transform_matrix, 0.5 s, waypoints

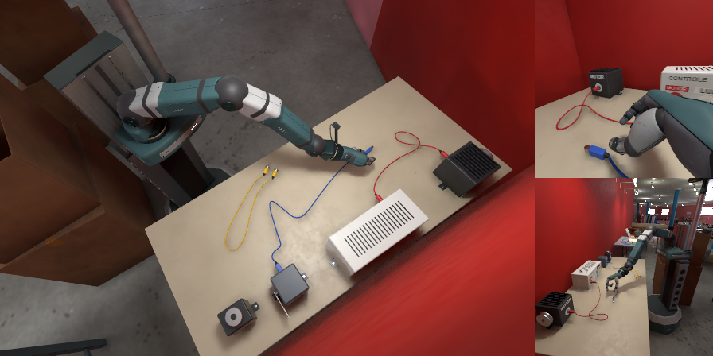R 705 451 857, 21 71 -67, 98 -16 14, 17, tips 15 25 124, 15 70 126, 6 43 74. Base. Camera 824 -164 1844, -34 28 -90, 78 62 -10
matrix: 0.007 0.978 0.207 0.705 0.682 -0.156 0.714 0.451 0.731 0.136 -0.668 0.857; gripper: 0.017; thumb: 0.015 0.025 0.124; index: 0.015 0.070 0.126; middle: 0.006 0.043 0.074
base: 0.000 0.000 0.000

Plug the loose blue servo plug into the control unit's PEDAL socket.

matrix: -0.001 0.979 0.205 0.707 0.678 -0.151 0.720 0.459 0.735 0.140 -0.663 0.852; index: 0.015 0.070 0.125
